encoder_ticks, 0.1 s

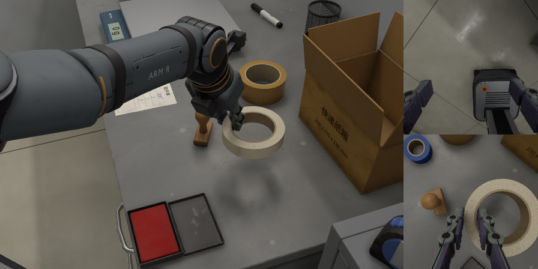R joints -16 70 84 72 -48 -3, 466 -569 106, 41 -4 -91, -7 -100 1, 19. L joints 22 0 78 0 -99 0, 532 216 58, 0 0 -100, 0 -100 0, 106. Torso joints 737. Camera -66 -805 641, 62 35 -70, 46 -89 -3
1871,2843,2998,2867,1502,2017,19,2294,2049,2933,2048,916,2048,106,737

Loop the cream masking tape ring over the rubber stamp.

1863,2853,3101,2865,1472,1993,0,2293,2049,2935,2048,917,2048,106,737
